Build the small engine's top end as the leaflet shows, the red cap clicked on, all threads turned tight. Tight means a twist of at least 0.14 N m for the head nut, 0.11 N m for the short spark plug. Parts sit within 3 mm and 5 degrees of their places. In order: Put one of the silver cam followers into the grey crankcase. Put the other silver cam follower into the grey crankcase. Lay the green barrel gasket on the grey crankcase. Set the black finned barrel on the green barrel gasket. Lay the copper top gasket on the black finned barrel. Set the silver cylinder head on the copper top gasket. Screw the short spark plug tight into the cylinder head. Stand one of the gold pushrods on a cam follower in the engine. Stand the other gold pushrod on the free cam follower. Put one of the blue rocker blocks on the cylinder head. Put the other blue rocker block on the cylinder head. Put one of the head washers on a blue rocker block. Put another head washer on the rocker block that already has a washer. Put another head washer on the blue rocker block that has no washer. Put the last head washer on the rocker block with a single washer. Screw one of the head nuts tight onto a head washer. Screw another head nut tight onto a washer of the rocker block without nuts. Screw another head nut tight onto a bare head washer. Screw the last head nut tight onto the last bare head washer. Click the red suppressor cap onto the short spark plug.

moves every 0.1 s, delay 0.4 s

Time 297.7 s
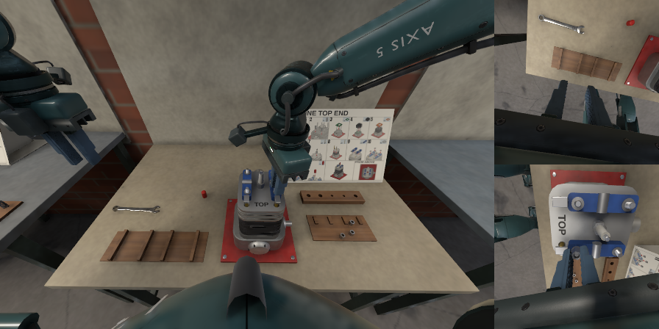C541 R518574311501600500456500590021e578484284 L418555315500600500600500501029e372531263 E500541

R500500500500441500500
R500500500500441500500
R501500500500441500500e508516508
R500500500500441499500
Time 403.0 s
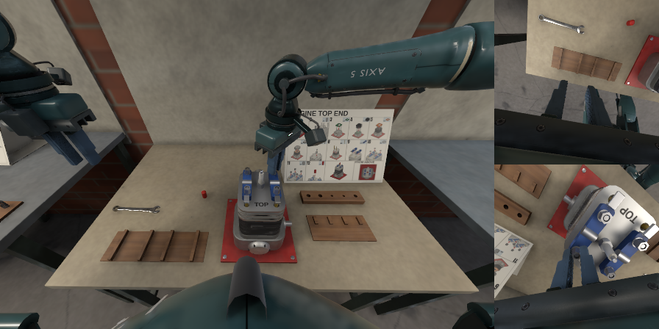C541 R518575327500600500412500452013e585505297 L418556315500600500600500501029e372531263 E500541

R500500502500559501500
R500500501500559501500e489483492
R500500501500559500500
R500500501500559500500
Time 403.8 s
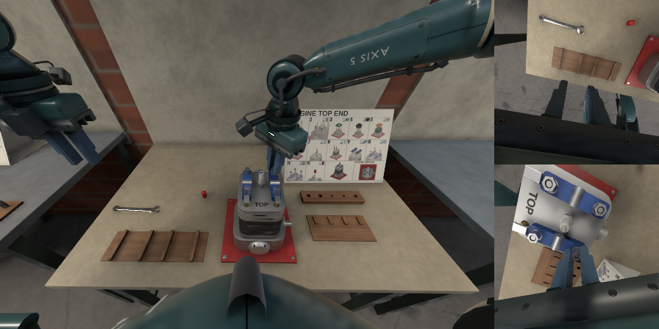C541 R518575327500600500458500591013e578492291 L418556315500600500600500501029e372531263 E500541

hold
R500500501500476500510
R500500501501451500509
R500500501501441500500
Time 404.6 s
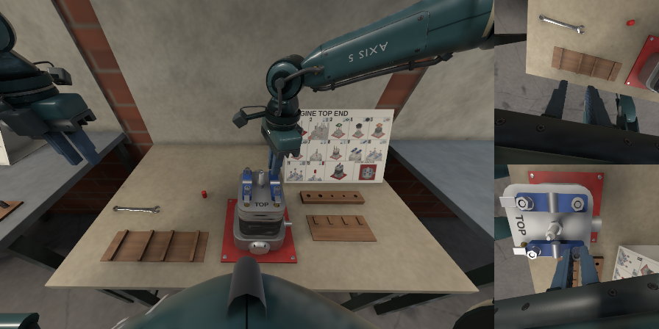C541 R518575327499600500446500584013e580494292 L418556315500600500600500501029e372531263 E500541

R501500500500441499500
R501500500501441499500e506512505
R500500500501441500500
R500501500500441500500
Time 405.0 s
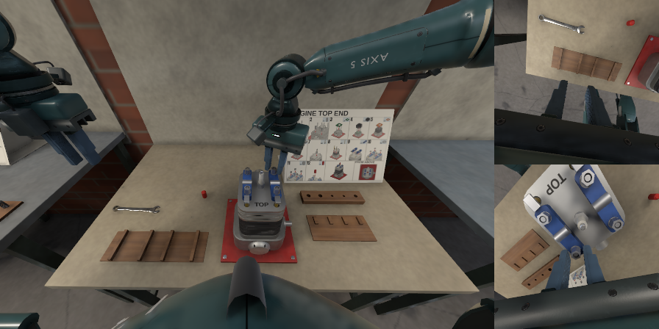C541 R517575327499600500401499513022e584501296 L418556315500600500600500501029e372531263 E500541

R500500500500441499500
R500500500500440499500e503510504
R500500500500440500500
R500500500500441500500
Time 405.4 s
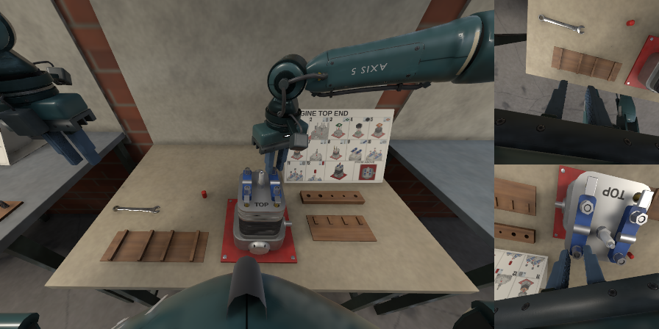C541 R518575327499600500419500441022e586507298 L418556315500600500600500501029e372531263 E500541

R500501500501441500500
R500501500501441499500e502509503
R500500500500441499500
R500499500500441499500
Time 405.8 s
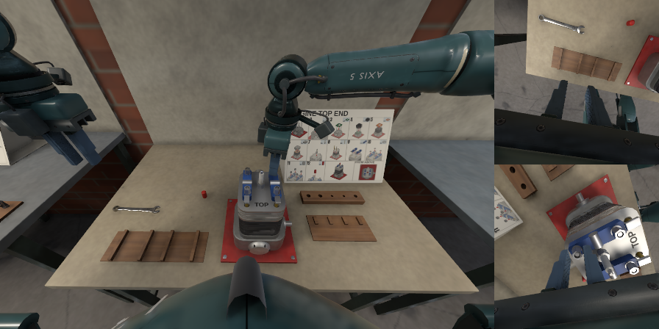C541 R518575327500600500494500400022e588512300 L418556315500600500600500501029e372531263 E500541

R500501500500441500500
R500501500500441500500e501507502
R500500500500441500500
R500499500501441499500
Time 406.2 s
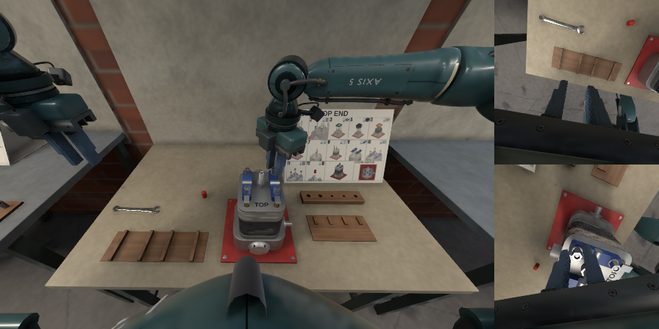C541 R518575327500600500579500439022e588517301 L418556315500600500600500501029e372531263 E500541

R500500500501448499479
R500500500500489500500
R500501499499533500500e500494498
R501501500500555500500
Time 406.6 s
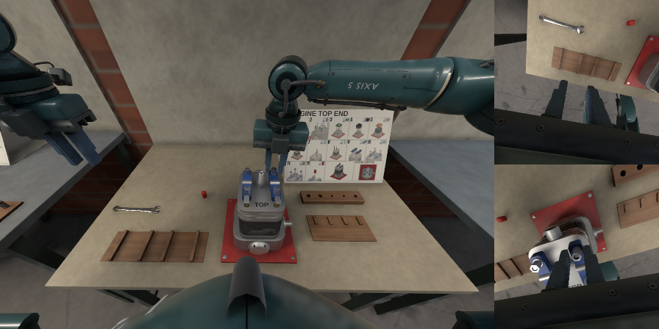C541 R518575327500600500598500522022e589520302 L418556315500600500600500501029e372531263 E500541

R501501500500559500500
R500500500500559501500e499490497
R500500500499559501500
R500500500500559501500
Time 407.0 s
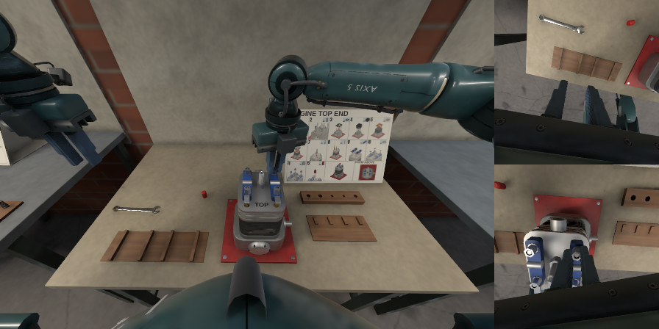C541 R517575327500600500600500509013e589519302 L418556315500600500600500501029e372531263 E500541

R500500500500560501500e498490497
R500500500500560501500
R500500500500559501500e497488496
R499500501500559501500
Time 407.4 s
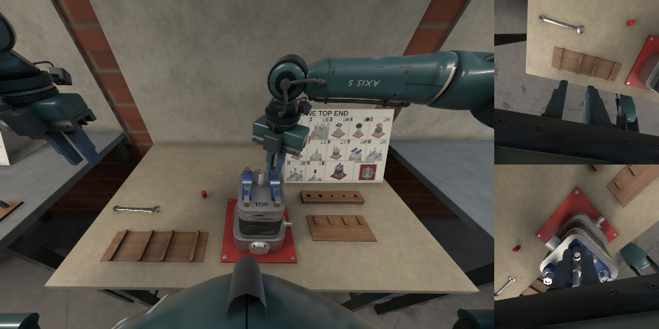C541 R518575327500600500563500422013e588515301 L418556315500600500600500501029e372531263 E500541

R499500501500559500500
R499500501500559501500e496487496
R499500501500559501500
R499500501500559501500
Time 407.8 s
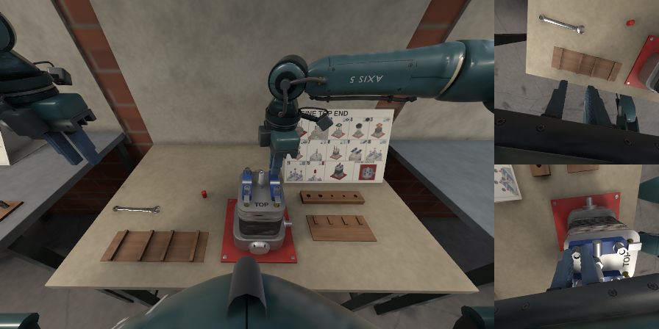C541 R518575327500600500491500400013e587511299 L418556315500600500600500501029e372531263 E500541

R499500501500559500500e494486494
R500500502500559500500
R500500502500560501500
R500500502500560501500e492484493
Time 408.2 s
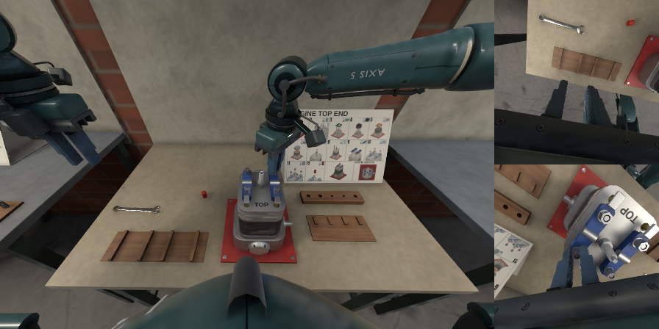C541 R518575327500600500418500443013e586506298 L418556315500600500600500501029e372531263 E500541

R500500502500559500500
R500500502500559500500
R500500501500559500500
R500500501500559500500
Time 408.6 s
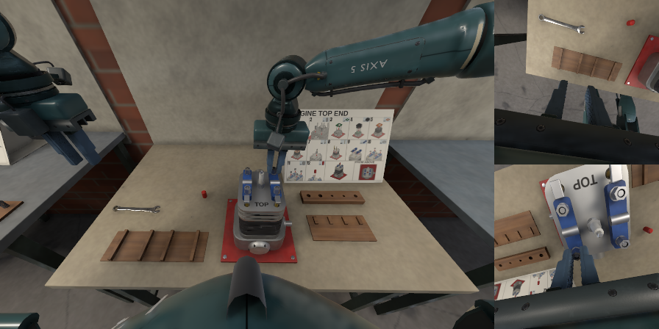C541 R518575326499600500407500537013e583499295 L418556315500600500600500501029e372531263 E500541

R500500501500555500500
R500500501500535500500
R500500501500513500500
hold
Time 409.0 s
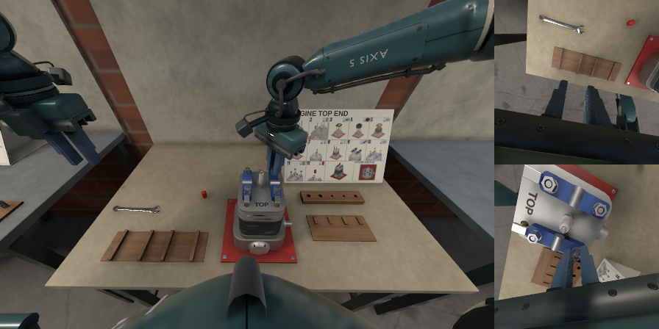C541 R518575327500600500458500591013e578493292 L418556315500600500600500501029e372531263 E500541

hold
R500500501500477500510
R500500501500453500509e510511506
R500500501501444500500
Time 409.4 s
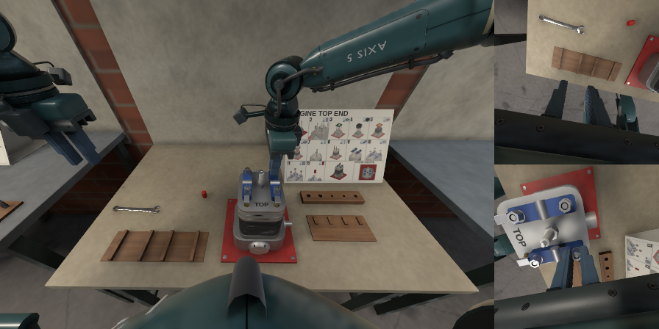C541 R518575327500600500499500600013e576491290 L418556315500600500600500501029e372531263 E500541

R500500500501443499500
R500500499500443499500
R500500500500443499500
R501500500500444500500
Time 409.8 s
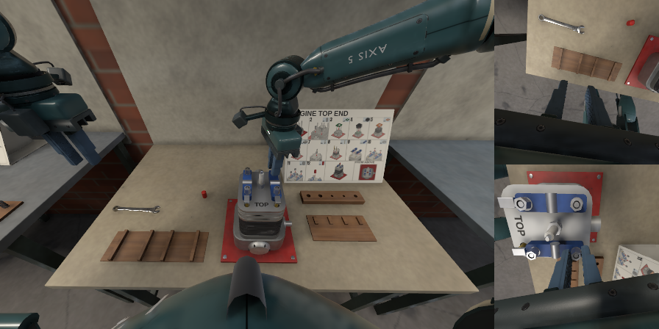C541 R518575327500600500457500590022e579494292 L418556315500600500600500501029e372531263 E500541

R501500500500444500500
R500501500500443500500e505512505
R499501500501443499500
R500500500501443499500
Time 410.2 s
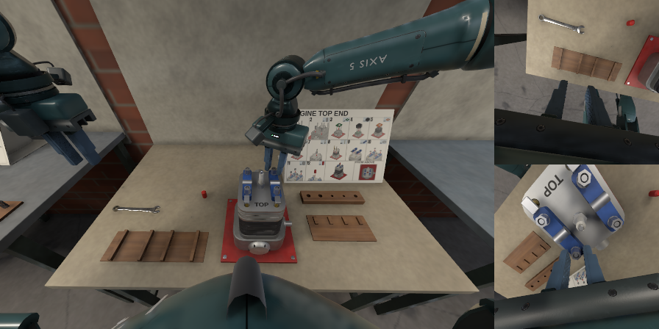C541 R517575327500600500404500528022e584501296 L418556315500600500600500501029e372531263 E500541

R501500500500443500500
R500500500500443500500
R500500500500443499500e502509504
R500500500500444499500
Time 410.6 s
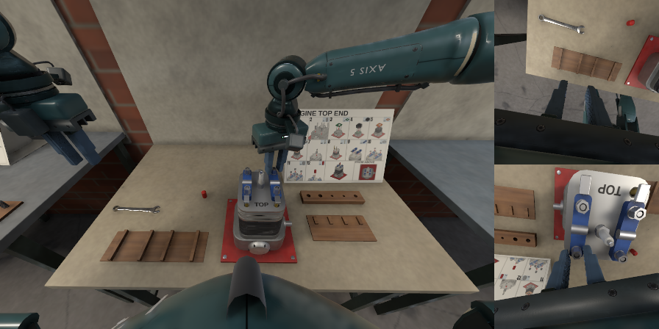C541 R517575327500600501415500448022e586507298 L418556315500600500600500501029e372531263 E500541

R500500500500444500500
R500501500500443500500
R500500500501443500500e502508502
R500500500501443500500
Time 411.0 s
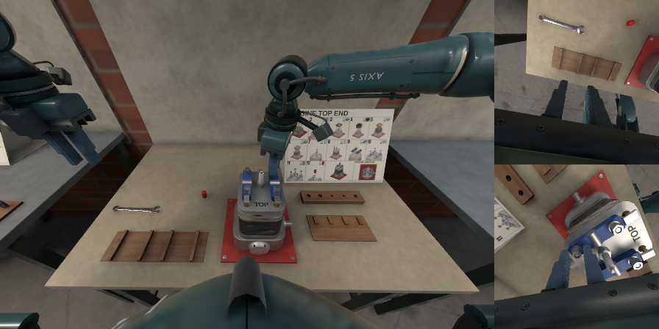C541 R518575327500600500482500402022e587512300 L418556315500600500600500501029e372531263 E500541

R500500500500451499479
R500501500500491499500
R500500500500534500500e498493498
R500500500500556501500
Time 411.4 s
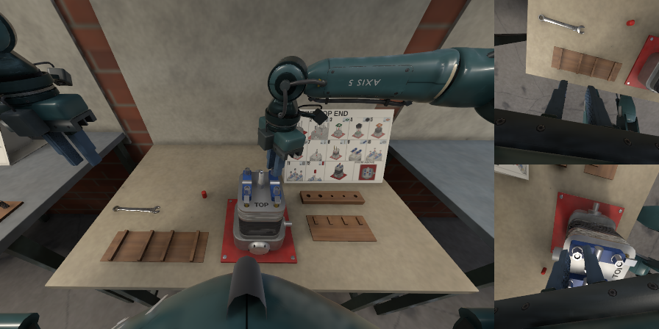C541 R518575327499600500561501421022e589516301 L418556315500600500600500501029e372531263 E500541

R499500500499561501500
R499500500500561501500e497489497
R499500501500560501500
R499500501500560501500e496486495
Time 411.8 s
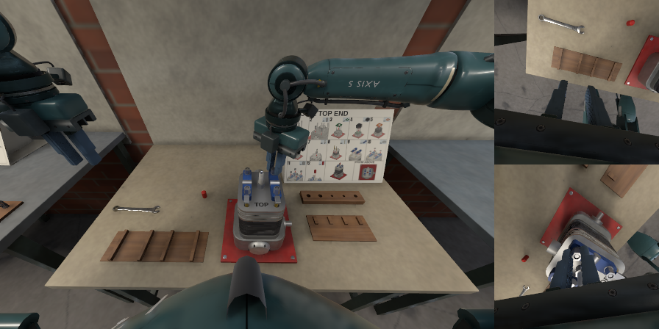C541 R518575327500600500557500418013e588515301 L418556315500600500600500501029e372531263 E500541

R499500501500561501500
R499500501500561501500
R499500501500560501500
R499500502500560500500e494485495
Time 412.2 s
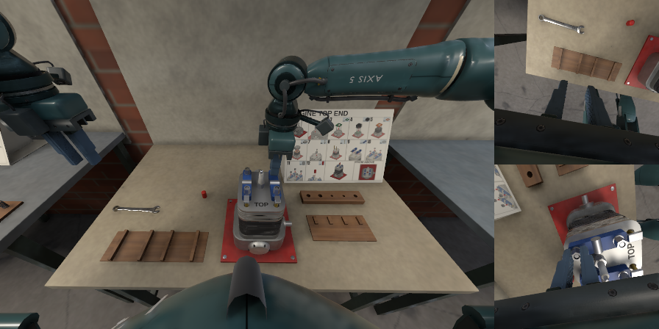C541 R518575327500600500472500404013e587510299 L418556315500600500600500501029e372531263 E500541

R499500502500561500500
R499500502500561501500
R500500502500560501500e493484493
R500500502500560501500
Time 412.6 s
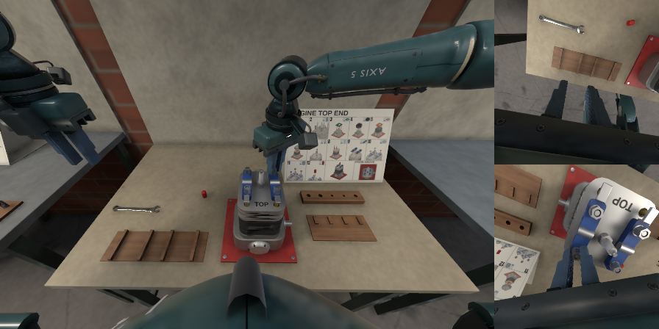C541 R518575326500600500408500462013e585504297 L418555315500600500600500501029e372531263 E500541

R500500502500559500500
R500500502500553500500
R500499502500545500500
R500499501500541500500
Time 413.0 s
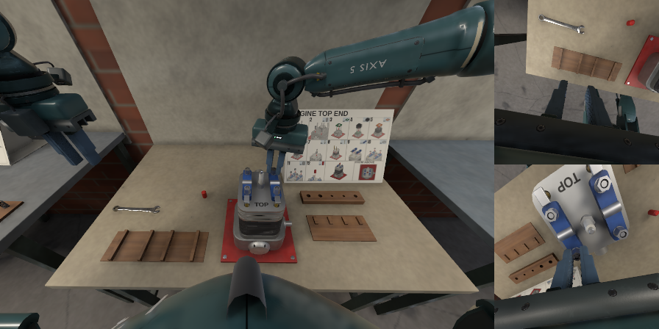C541 R518576326499600499412500548013e582498295 L418556315500600500600500501029e372531263 E500541

R500499501500538500500e490487492
R500499501501524500500
R500499501501509500500
hold
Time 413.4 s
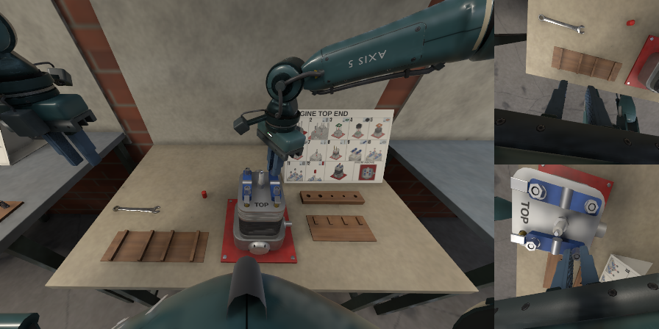C541 R517576327500600499467501594013e579493292 L418556315500600500600500501029e372531263 E500541

hold
R500499501500515500500
R500499501500528501500
R500499501500521500500
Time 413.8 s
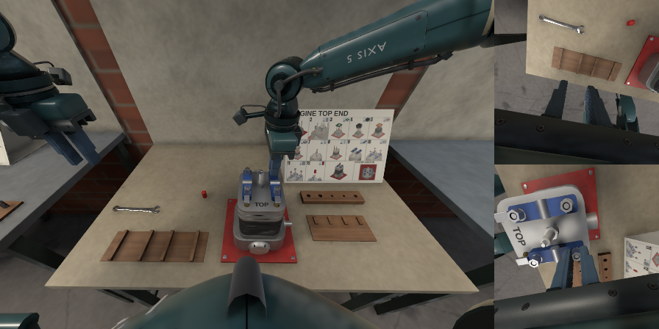C541 R517575327500600500496500600013e576491291 L418556315500600500600500501029e372531263 E500541

R500499501500508500500
hold
hold
R500499501501481500510
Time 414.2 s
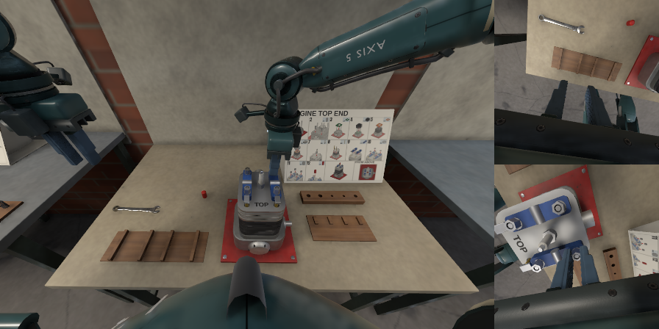C541 R518575327500600500521500598013e575489289 L418556315500600500600500501029e372531263 E500541

R500499501501462500509
R501500500500453500500
R501501500500453499500
R500501500501453499500
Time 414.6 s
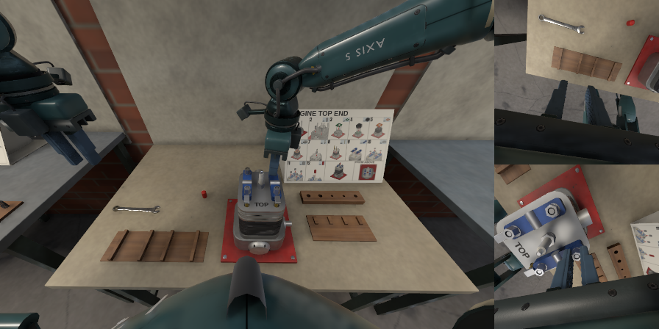C541 R518575327500600500520500598013e575490290 L418556315500600500600500501029e372531263 E500541

R500500500501457500479
R500500499500480500500
R499500501500506500500
R499500501500518500500
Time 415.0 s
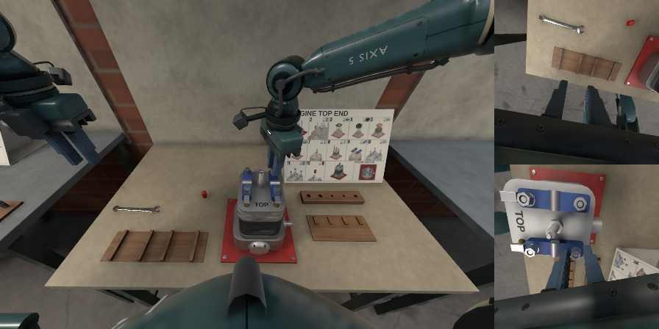C541 R518575327500600500454500589022e580495293 L418556315500600500600500501029e372531263 E500541

R499500501500519501500
R499500501500513501500
hold
hold
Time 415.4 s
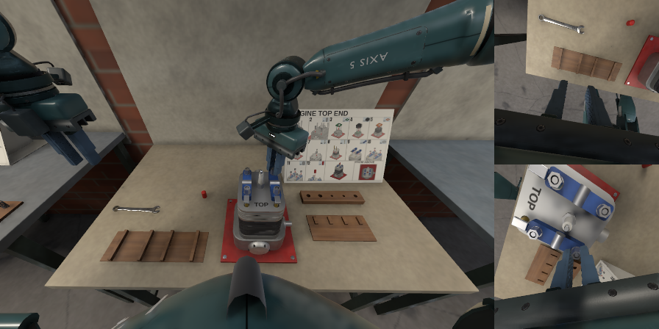C541 R518575327500600500441500581013e581496294 L418556315500600500600500501029e372531263 E500541

R499500501500502500510 L508510507
R499499501 L516520515
R500496501 L522529521
R503492499 L525532523501500500500
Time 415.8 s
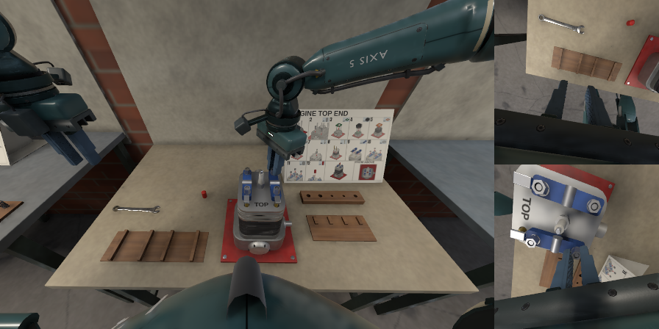C541 R518575327500600500449500586013e580496293 L418556315500600500600500501029e372531263 E500541

R512487497 L527534524501501500500
R524484495 L527534524501501500503
R538483493e532494477 L527534524
R548484491 L527534524e519507526
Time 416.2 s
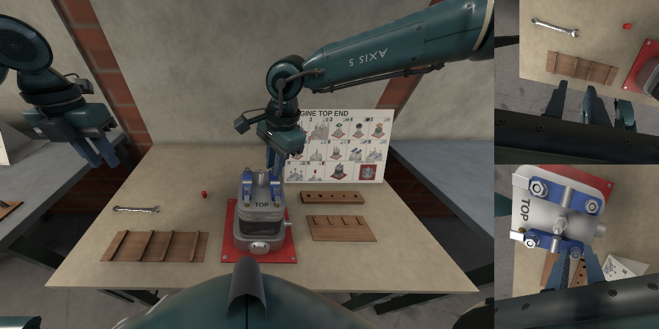C541 R518574327500600500451500587023e581495292 L425565321500600499600500501029e376533271 E500541

R552485489 L527534524e520506525
R552485490e544510471 L527534524
R551486490e545521473 L526536523
R552486490500500499500e543526473 L524537523
